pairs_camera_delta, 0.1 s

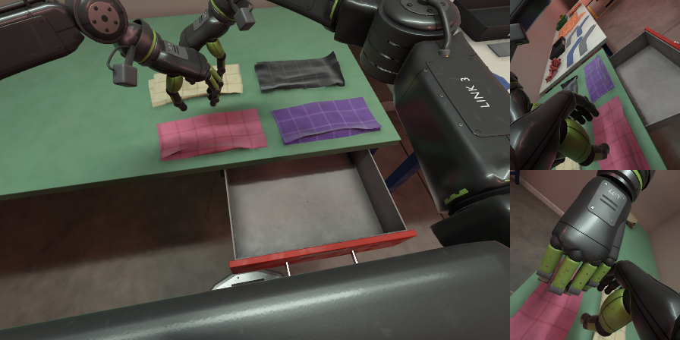R -117 -221 579, -1 50 87, -99 14 -9, 48, tips 15 15 124, 21 78 125, 4 78 125, -12 79 121, -28 81 109. L -123 -146 532, -2 45 89, -95 26 -16, 48, tips 15 -15 124, 21 -78 125, 4 -78 125, -13 -79 122, -27 -81 109. Base. Head -10 60. Camera 1393, 0 -50 -87

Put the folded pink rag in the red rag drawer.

R: position x=-18 y=-10 z=+4 rotation rx=+0.2 ry=-1.8 rz=-3.4 thumb thumb_x=+0 thumb_y=+0 thumb_z=+0 little little_x=+1 little_y=-1 little_z=+0 | L: position x=+10 y=-5 z=+2 rotation rx=+0.1 ry=+1.8 rz=+3.0 grip=+1 thumb thumb_x=+0 thumb_y=-1 thumb_z=+0 index index_x=+0 index_y=+0 index_z=+0 middle middle_x=+0 middle_y=+0 middle_z=+0 ring ring_x=+0 ring_y=+1 ring_z=-1 little little_x=+0 little_y=+0 little_z=+0 | base forward=+0 left=+0 turn_left=+0.0
